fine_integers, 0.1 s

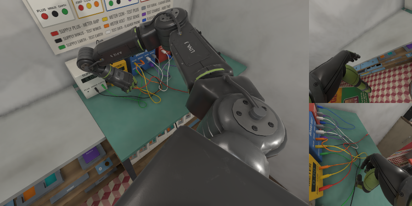R 481 -345 88, 24 -17 -96, -79 -61 -9, 9, tips 17 30 107, 18 65 108, 6 43 74, -10 40 66, -21 39 60. L 332 327 258, 0 0 -100, -100 0 0, 96, tips 15 12 123, 21 -106 124, 4 -106 125, -13 -107 122, -28 -104 102. Base. Head -50 51. Camera 71 -57 571, 40 -48 -78, -77 -64 0
48148,-34460,8779,27433,-13673,4539,943,1745,2958,10663,1766,6460,10797,614,4341,7403,-1005,4038,6602,-2113,3947,5954,33197,32689,25779,22165,-22179,10,9600,1504,1199,12309,2109,-10567,12423,399,-10620,12530,-1254,-10689,12155,-2814,-10438,10222,0,0,0,-8788,8977

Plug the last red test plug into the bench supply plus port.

45857,-36882,8597,26568,-16926,4783,960,1753,3028,10666,1762,6459,10790,608,4376,7334,-1012,4066,6591,-2085,3951,5965,33233,32701,25821,22172,-22187,5,9600,1504,1197,12309,2109,-10565,12424,399,-10619,12530,-1254,-10689,12155,-2814,-10437,10222,-1,3,-1,-8783,8976
